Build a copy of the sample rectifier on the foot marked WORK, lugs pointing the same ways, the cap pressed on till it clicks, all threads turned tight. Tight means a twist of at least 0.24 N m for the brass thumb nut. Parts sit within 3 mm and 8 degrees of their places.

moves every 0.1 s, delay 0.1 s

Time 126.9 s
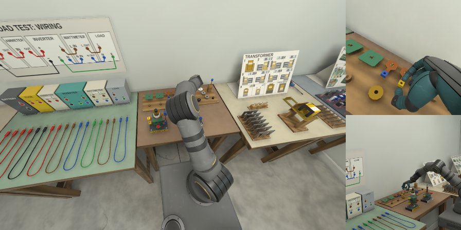C551 R502631408462592493484501599013t514521591i514558592m505537562e508563314 E490552

R440512524501500501500t499485505i499516505e481526511
R444511520t500487505
R454510516i500507505
R466508511
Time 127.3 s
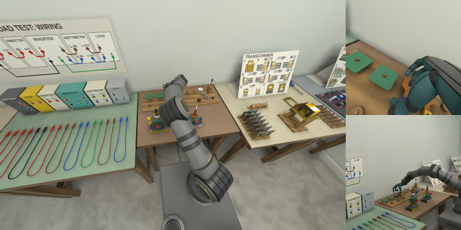C551 R483635415462592493484500599037t513505596i513574597m505537562e502572318 E490552

R482504506500500500500t500498501
R492501503
hold
hold
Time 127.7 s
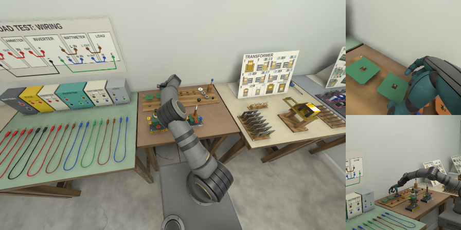C551 R478637417462592493484500599040t513503597i513575598m505537562e501574319 E490552

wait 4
R502499500
hold
hold
hold
R495505503
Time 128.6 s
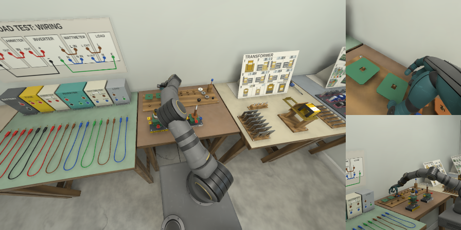C551 R479637417462592493484500599040t513503597i513575598m505537562e501574319 E490552

R491512506
R490519506
R494522504
R498516502
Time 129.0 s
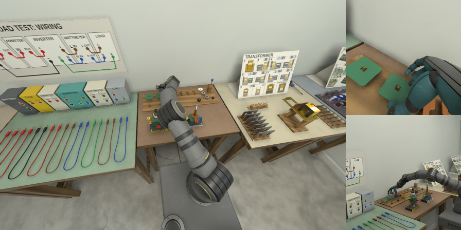C551 R476642418462592493484500599040t513503597i513575598m505537562e501578321 E490552

hold
R501503501
hold
R501500500
